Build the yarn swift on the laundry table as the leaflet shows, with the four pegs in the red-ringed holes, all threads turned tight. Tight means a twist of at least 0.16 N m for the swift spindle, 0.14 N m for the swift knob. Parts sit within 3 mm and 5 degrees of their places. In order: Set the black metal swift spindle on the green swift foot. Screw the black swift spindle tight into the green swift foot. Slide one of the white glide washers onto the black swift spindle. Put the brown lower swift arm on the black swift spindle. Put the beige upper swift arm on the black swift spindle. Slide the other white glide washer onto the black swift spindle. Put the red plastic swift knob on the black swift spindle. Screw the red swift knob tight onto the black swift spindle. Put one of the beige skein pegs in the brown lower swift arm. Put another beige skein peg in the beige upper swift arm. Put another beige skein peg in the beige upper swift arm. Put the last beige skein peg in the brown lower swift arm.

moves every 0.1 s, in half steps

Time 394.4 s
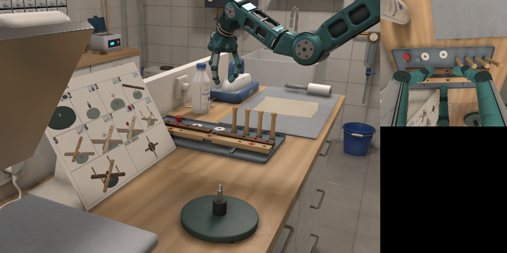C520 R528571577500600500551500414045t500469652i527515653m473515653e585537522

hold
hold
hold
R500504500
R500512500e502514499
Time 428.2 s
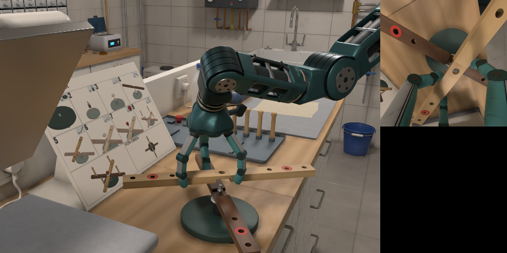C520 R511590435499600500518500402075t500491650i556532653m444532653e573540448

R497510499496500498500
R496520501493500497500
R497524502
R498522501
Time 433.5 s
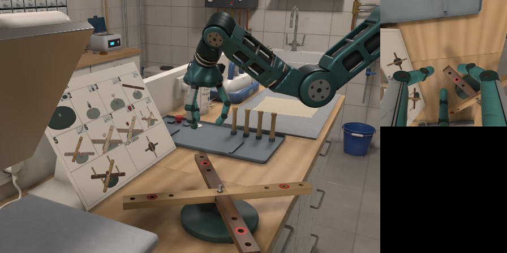C520 R510579494501600498546498411056t500469652i534520653m466520653e575553478

R499488628500494500500t500503499i498499499m502499499
R498486626500494500500t500509498i491495497m509495497
R499486628503492501500t500500501i496498500m504498500
R501486627503492501500t500503500i493496499m507496499
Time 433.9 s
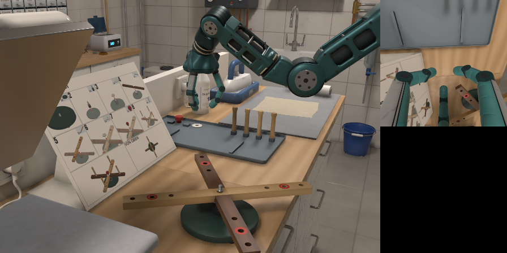C520 R509576521501600499551498414042t500473652i527515651m473515651e574551493

R502486629501492502500t500509497i485491495m515491495
R499486628501492502500t500497500i500500501m499500501
R499486628501494502500
R501486627501494502500
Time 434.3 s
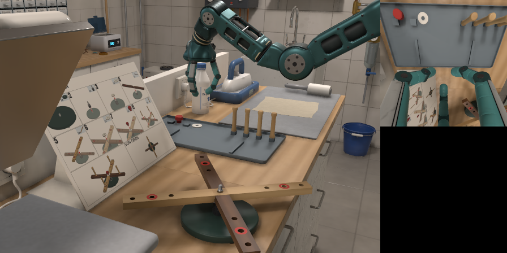C520 R509573549501600499556498417040t500471652i524514652m475514652e573544508

R501486627501492502500i504502501
R499486621502492503500
R498486609502494503500
R499488597503494501500
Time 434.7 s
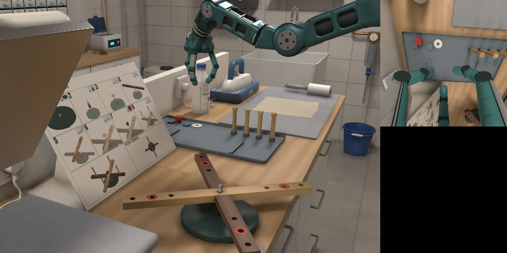C520 R509570575501600499560499420044t500470652i527515652m473515652e572531523

R498490580503496501500
R498494562501498502500
R498496533501498502500
R498498511
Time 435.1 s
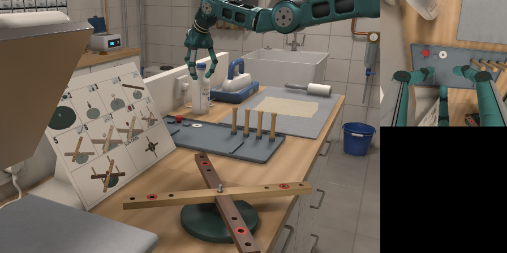C520 R509569586500600499562499421044t500470652i527515652m473515652e571516532

hold
hold
hold
hold
hold
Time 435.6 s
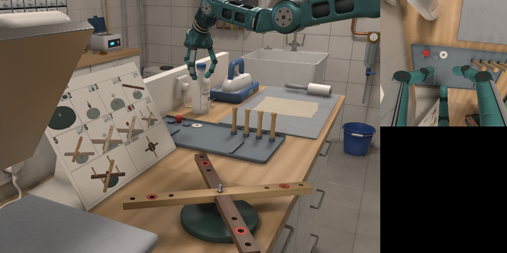C520 R508569586500600500562500421044t500470652i527515652m473515652e571516531

R499500498
hold
hold
hold
R500502500
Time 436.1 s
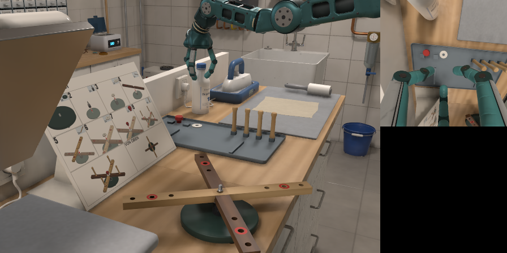C520 R508569586500600500562500421044t500470652i527515652m473515652e571516531

R500508500e500508500
R500518500e500520500
R500532500e500534500
R500544500e500544500
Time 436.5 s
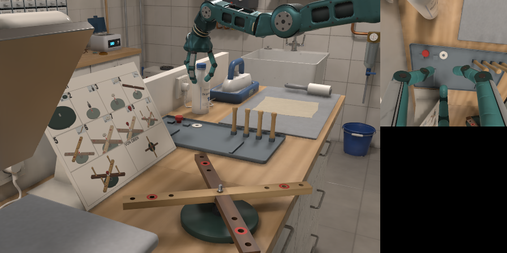C520 R508572585500600500562500421044t500470652i527515652m473515652e571520531

R500554500e502548499
R500554500e500546500
R500550500e500544500
R500544500e500544500
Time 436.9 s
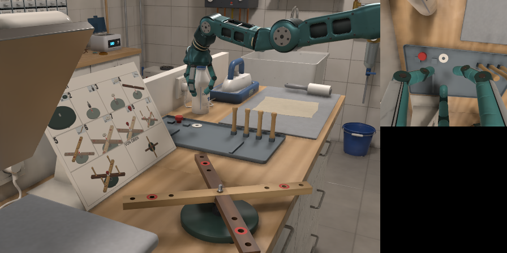C520 R508585586500600500562500421044t500470652i527515652m473515652e571530531

R500544500e500544500
R500542500e500544500
R500544500e500546500
R500544500e500546500
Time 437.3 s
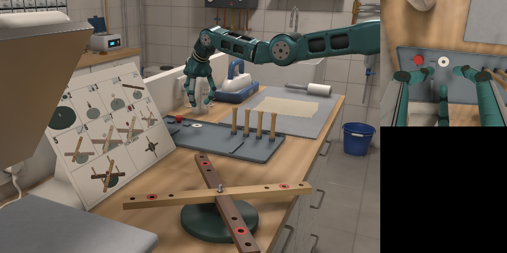C520 R508594586500600500562500421044t500470652i527515652m473515652e571540531

R500544500e500546500
R500544500e500544500
R500538500e500544500
R500526500e500538500
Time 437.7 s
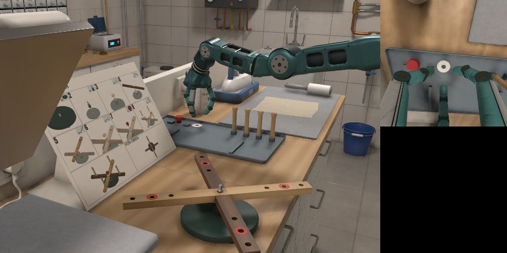C520 R508604586500600500562500421044t500470652i527515652m473515652e571550531

R500512500
hold
hold
hold
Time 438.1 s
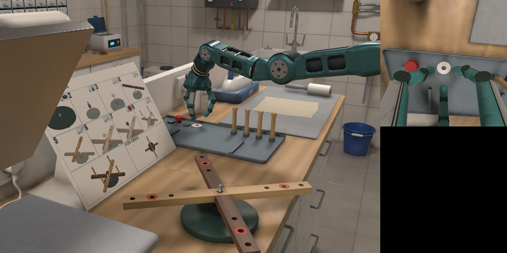C520 R508605586500600500562500421044t500470652i527515652m473515652e571552531

hold
R501522502
R503540501
R503544501
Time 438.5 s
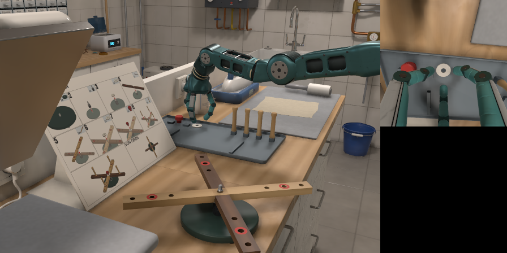C520 R508609586500600500562500421044t500470652i527515652m473515652e571553531

R500534500
R500518500501500502500
R500506500
hold
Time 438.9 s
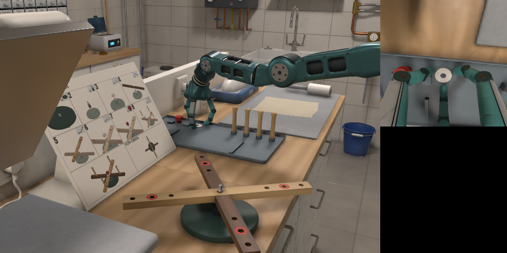C520 R509614586500600500562500421044t500470652i527515652m473515652e572554531

hold
Rt500504500i496498500m504498500
hold
Rt500504500
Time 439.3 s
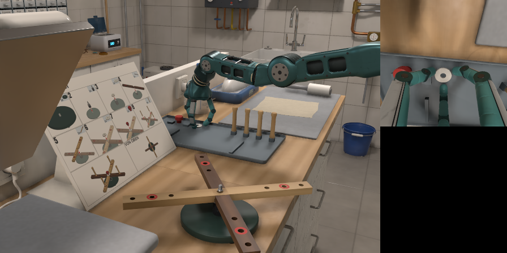C520 R509614586500600500562500421039t500473652i524514652m476514652e572554531

Rt500504500i496497500m504497500
Rt500504500i496497500m504497500
Rt500504501m504497500
Rt500504501i495497500m505497500
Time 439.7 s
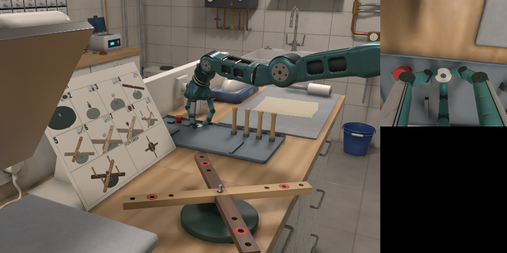C520 R509614586500600500562500421031t500477653i521512653m479512653e572554531

Rt500499500i495497500m501500500
Ri495497500
Rt500505498i496498498m505497498
Rt500508498i493496496m509495496
Rt500508498
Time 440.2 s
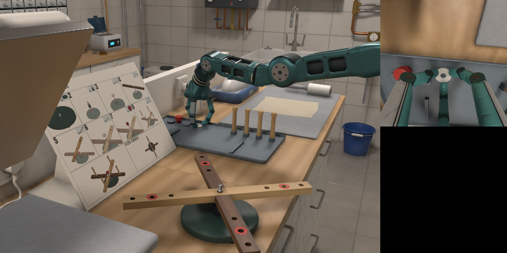C520 R509613586500600500562501421024t500481652i518510652m482511652e572554531

Ri494497497m507496497
Rt500505499i493496497m508495497
Rt500505498i492495496m509495496
Rt500506497i491495495m510494495
hold
R499490498
R498460494
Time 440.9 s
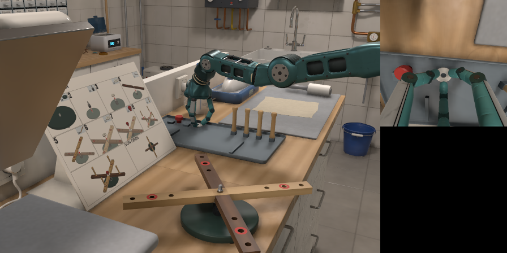C520 R508612585500600500562500421022t500482651i518510652m482510652e572555531

R498440475500498500500
R498442443500494500500
R498450417500492500500
R496456397499488498500
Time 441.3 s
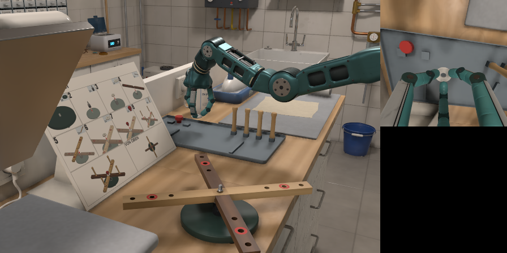C520 R508600572499600501565501424022t500482651i517510651m482510652e572564525

R494464386499486498500
R493468382499486498500
R495468381499486498500
R496470378499486498500
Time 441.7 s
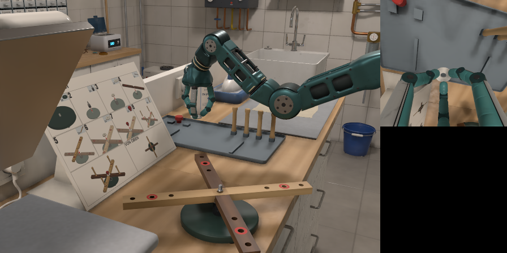C520 R507592547499600501573502432022t500482651i517510651m482510652e570572513

R497472377499488498500
R500474377499488498500
R502478376498486497500
R503482378499486498500
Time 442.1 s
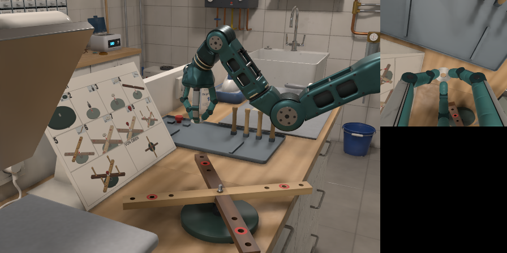C520 R507587521499600501579501439022t500482651i517510651m482510652e567576500

R504484377499484498500
R507486377499478498500
R509486376499474498500
R510490378499472498500
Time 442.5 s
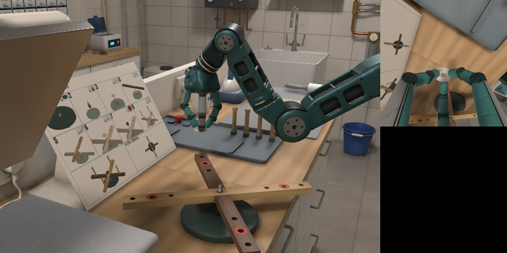C520 R509584494499600501588501453022t500482651i517510651m482510652e566578485

R511492380497470499500
R513492379497470499500
R514494377500470500500
R516496379500470500500
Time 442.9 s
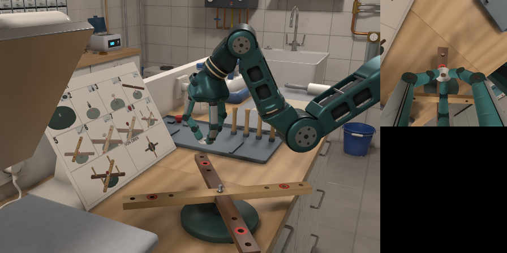C520 R512583468499600501597501475022t500482651i517510651m482510652e567579471

R515496382499470498500
R513496390497474499500
R513498400498476501500
R513500415498480501500
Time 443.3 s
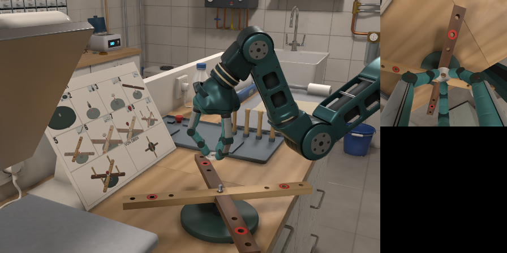C520 R516582445499600500600501494022t500482651i517510651m482510652e570578458

R512500427500482500500
R508500444500486500500
R507498460498490501500
R503498479497494499500
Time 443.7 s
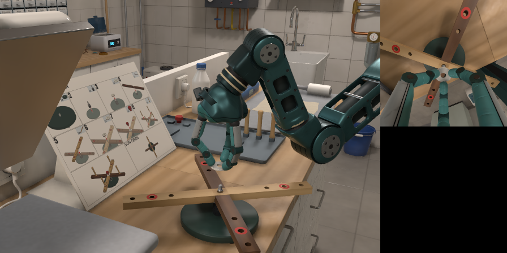C520 R517582433499600500600501503022t500482651i517510651m482510652e572577451

R501500494
hold
hold
hold
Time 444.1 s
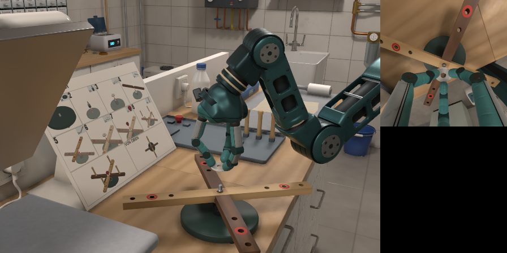C520 R517582433500600499600500503022t500482651i517510651m482510652e572577451

R501516502
R503532501
R503538501
R503536501
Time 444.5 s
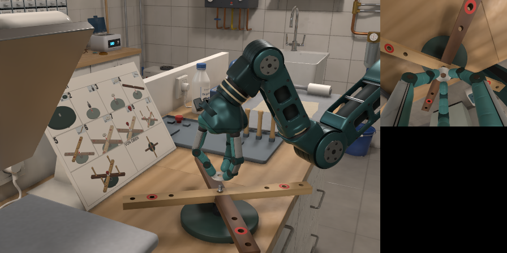C520 R518589433500600499600500503022t500482651i517510651m482510652e574581452

R503530501
R502524499
R500518500
R500518500
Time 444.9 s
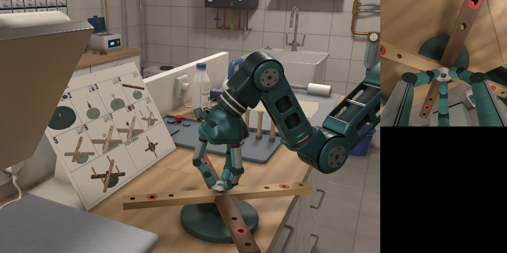C520 R518594433500600499600500503022t500482651i517510651m482510652e577584453

R500516500
R500514500
hold
hold
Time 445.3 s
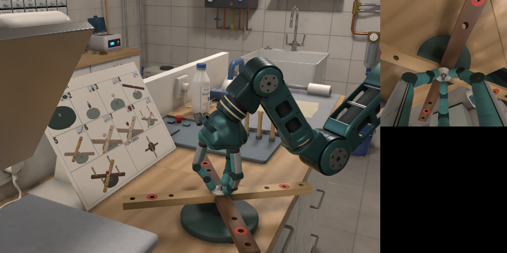C520 R518596433500600499600500503022t500482651i517510651m482510652e578586454

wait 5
R501498502t500505498i493496497m508495496
Rt500497500i500500499m501500499
R501498502t500488501i508505501m492504500
Rt500485501i511507501m489506501
Rm489506501
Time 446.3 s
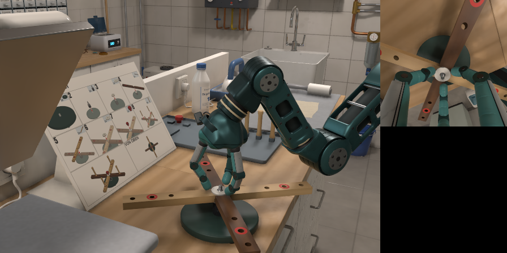C520 R518596434500600499600500503042t500469652i525514652m475514652e578586454

R498494501t500495500
R497474507m498501500
R496456519500502500500
R486458555502512503500
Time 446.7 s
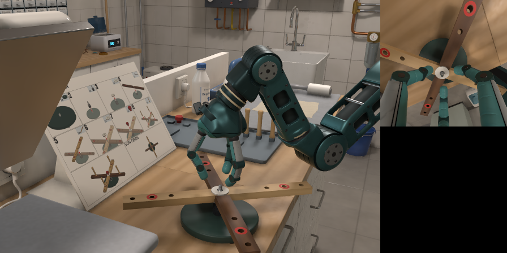C520 R517590437499600499600501502049t500467652i529516652m471517652e575583454

R479474591507522507500
R474488613509526511500
R472496617509528513500
R472500617509528513500
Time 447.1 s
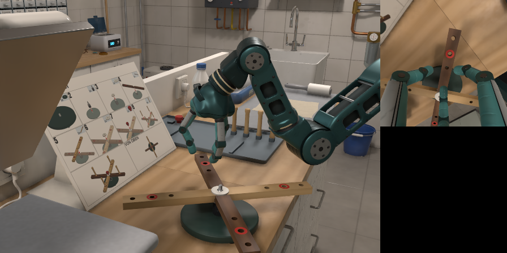C520 R512587458492600505598508485049t500467652i529517652m471517652e573583463

R474500616509528511500
R474502616509528511500
R474502616508526512500
R475504618509526513500
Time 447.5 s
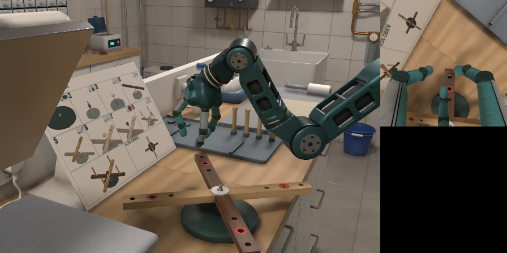C520 R505587486485598514591519464049t500467652i529517652m471517652e572585474

R478506615511526512500
R481508616509526511500
R482508618508526512500
R482510618509526513500
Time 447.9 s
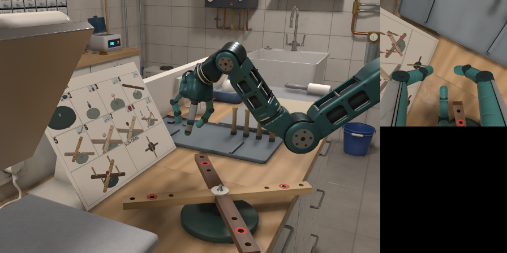C520 R500589512481595523580529448049t500467652i529517652m471517652e572586484

R485512618509522513500
R487512617511520512500
R487512617511520512500
R487512617509520513500
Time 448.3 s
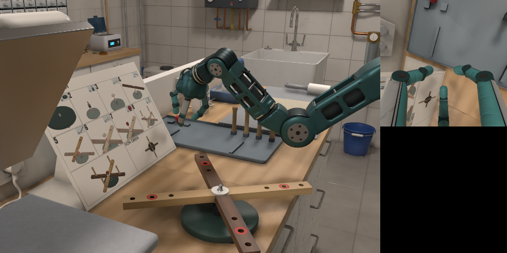C520 R497592538477592533569539439049t500467652i529517652m471517652e573586495

R487514617508518512500
R489516618508518512500
R489516618509518513500
R491516616509520513500
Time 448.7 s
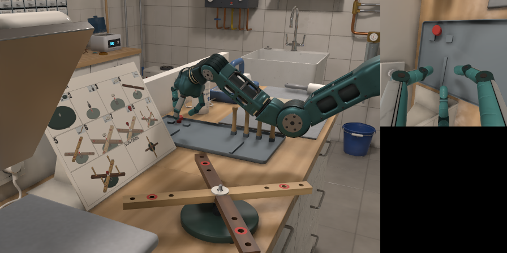C520 R494595561475588540558546433049t500467652i529517652m471517652e574583505

R491516612509520513500
R491514605509516511500
R491514595508514509500
R492512582507514510500
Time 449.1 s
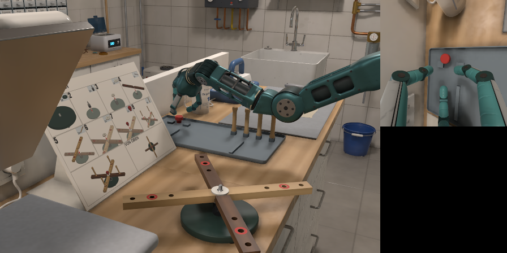C520 R492599586475584549543555428049t500467652i529517652m471517652e572575514

R493510569507512510500
R496506555504508507500
R495504539503506505500
R497502521
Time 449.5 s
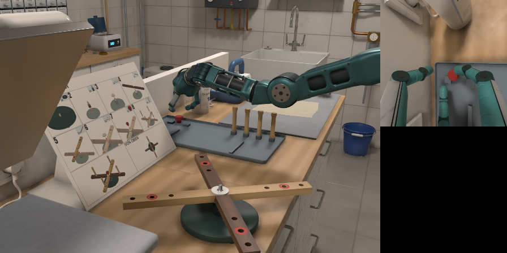C520 R492600597474581552537558427049t500467652i529517652m471517652e570566520

hold
R500500500
hold
hold
R497522499
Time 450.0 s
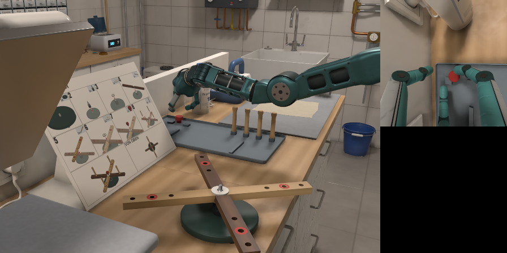C520 R491600597474581553536559428049t500467652i529517652m471517652e570565520

R496542501
R497544499
R499534498
R499520498
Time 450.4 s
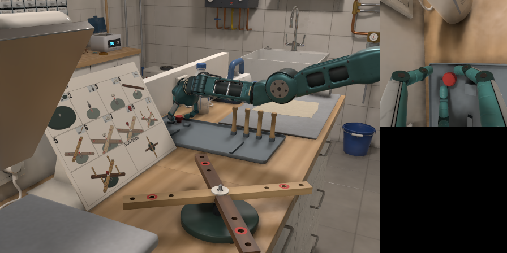C520 R491609597474581553536559428049t500467652i529517652m471517652e569563521

hold
hold
hold
Ri495497501m505497501
hold
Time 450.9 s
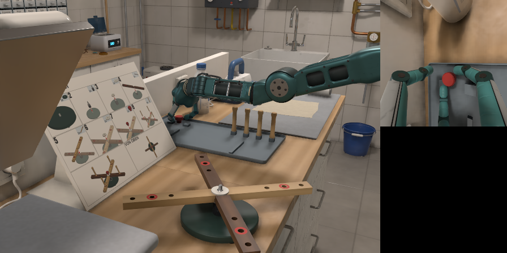C520 R491609597474581553536559428047t500467652i527515653m473515653e568563521

hold
Ri495497501m505497501
Ri495497501m505497501
Ri495497501m505497501
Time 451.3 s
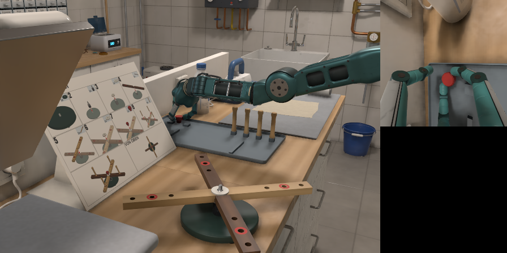C520 R491609597474581553536559428039t500467652i522513655m478513655e568563521

Ri494497500m506497500
Ri494496499m506496499
Ri493496498m507496498
Ri493496498m507496498
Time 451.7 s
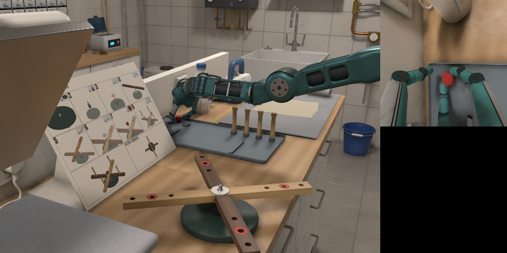C520 R491609597474581553536559428037t500467652i521512656m479512656e568563521

hold
hold
R500498500
R500490500e502492499
R500478500e500476500
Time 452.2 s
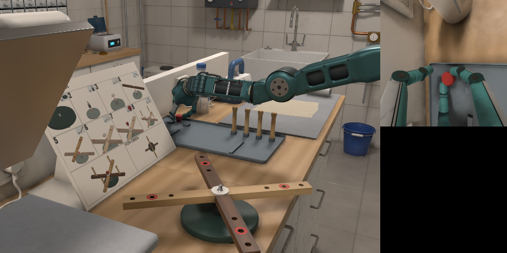C520 R491608597474581553536559428037t500467652i521512656m479512656e569562521

R500462500e500466500
R502452499e502468499
R502450499e503468498
R501456502e502464499
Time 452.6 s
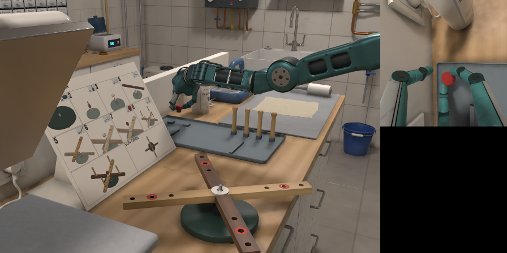C520 R491598597474581553536559428037t500467652i521512656m479512656e569555521

R500462500e500462500
R500460500e500460500
R500458500e500458500
R500458500e500458500
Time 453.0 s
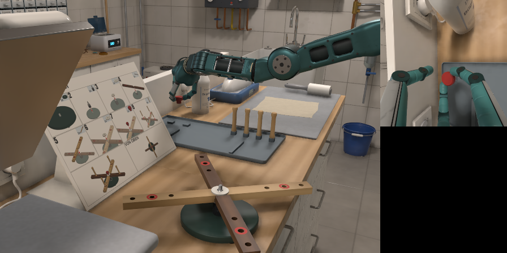C520 R491589597474581553536559428037t500467652i521512656m479512656e569547521

R500458500e500460500
R500462500e500460500
R500462500e500460500
R500460500e500460500
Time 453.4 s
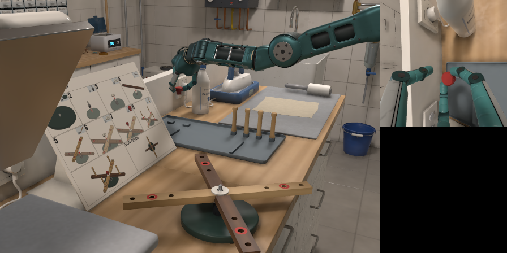C520 R491581597474581553536559428038t500467652i521512656m479512656e569538521

R500458500e500460500
R500462500e500460500
R500462500e500462500
R500466500e500462500
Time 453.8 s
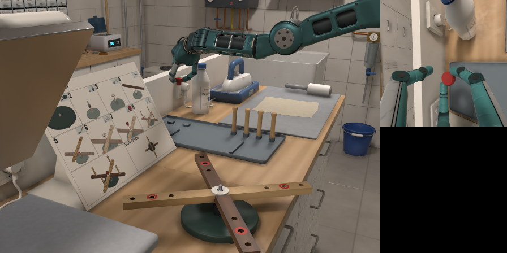C520 R491572597474581553536559428038t500467652i521512656m479512656e569529521

R500474500e500460500
R500486500e498470501
Re502486499
hold
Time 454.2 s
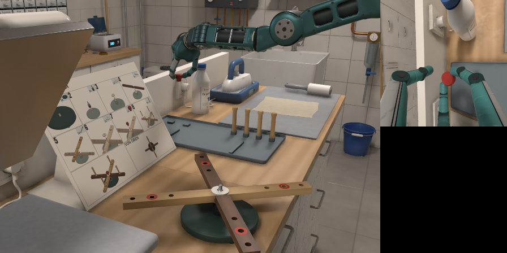C520 R491570597474581553536559428038t500467652i521512656m479512656e569523521

hold
hold
R501498497
R504500478500498500500
R507502457500494500500
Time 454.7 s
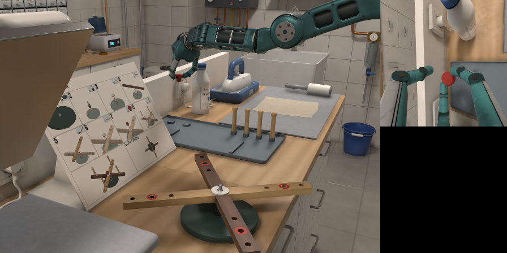C520 R491570596474581552537559428038t500467652i521512656m479512656e570527519

R511504437500490500500
R515502418500488500500
R516504401500486500500
R517506388500486500500
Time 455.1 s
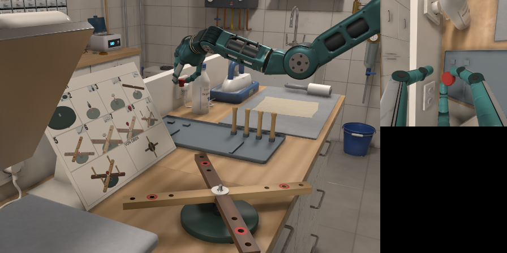C520 R494571578469581550543559431038t500467652i521512656m479512656e578546509

R518508380500484500500
R519506377500484500500
R520506379500484500500
R517506378500482500500
